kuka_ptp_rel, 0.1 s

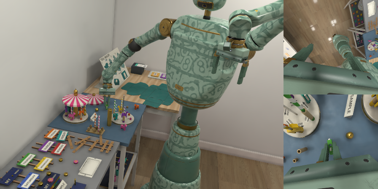R joints 6 60 -54 51 140 -46 79, 241 -533 40, 19 32 -93, 86 -50 0, 13. L joints 5 140 2 123 161 -83 47, 300 350 593, 0 0 -100, 0 -100 0, 110. Torso joints 556. Base. Camera 1250 880 948, -62 -66 -42, -76 65 11

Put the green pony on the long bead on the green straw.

R: PTP_REL {A1 0.32, A2 0.98, A3 -0.09, A4 1.45, A5 -0.54, A6 -1.65, A7 -0.59}
R: GRIP(8.9)
